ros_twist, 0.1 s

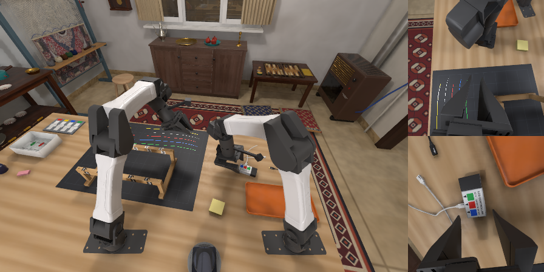R 354 -162 886, 2 -23 -97, -92 38 -11, 68. L 429 64 1032, -15 -58 -80, -91 39 -11, 21. Camera -79 0 1508, 71 0 -71, 1 -100 0

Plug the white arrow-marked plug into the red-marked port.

right_twist: {linear: {x: 0.001, y: 0.051, z: 0.139}, angular: {x: 0.11, y: -0.13, z: 0.04}}
right_gripper: {position: 0.067}
left_twist: {linear: {x: 0.000, y: 0.000, z: 0.000}, angular: {x: 0.00, y: 0.00, z: 0.00}}
left_gripper: {position: 0.021}
